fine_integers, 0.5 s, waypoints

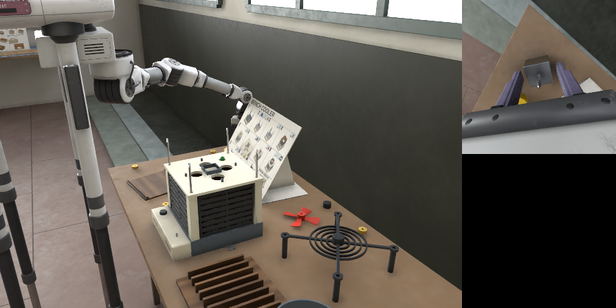R 827 268 28, 0 0 -100, 76 -65 0, 56. Base. Camera 53 -1306 725, 38 84 -40, 91 -42 -2
82700,26776,2820,-28532,-13058,48,5597,0,0,0

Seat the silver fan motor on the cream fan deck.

82694,26769,3047,-28522,-13065,27,2797,-10,-3,0
